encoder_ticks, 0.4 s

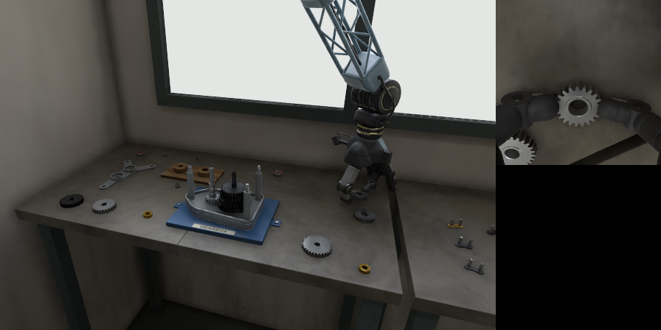R joints -19 94 -24 51 38 40 -9, 870 112 5, 2 0 -100, 100 -2 2, 35, tips 0 -30 157, 30 115 165, 0 28 159, -30 111 167. Torso joints 838. Camera 147 -300 463, 57 70 -43, 78 -63 1
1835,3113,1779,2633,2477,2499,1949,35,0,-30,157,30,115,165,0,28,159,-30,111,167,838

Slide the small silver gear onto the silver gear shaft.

1834,3104,1780,2642,2475,2502,1949,21,0,-23,155,30,101,173,0,17,155,-30,99,175,838
